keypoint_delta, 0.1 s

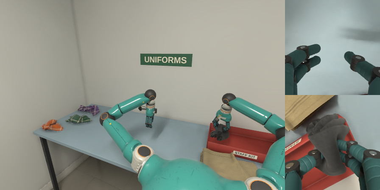R 491 545 899, 2 97 26, -59 -20 79, 10, tips 0 -16 145, 12 12 146, -12 11 147. L 44 534 976, 1 97 26, 33 -25 91, 40, tips 0 29 146, 12 -28 147, -12 -28 147. Base. Camera 735, -1 32 95, 100 3 0

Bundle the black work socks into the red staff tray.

R500500500494498508505502492t500517492i500489495m500486494 L500500500498502496501499504t500500500i500500500m500499500 B502487503
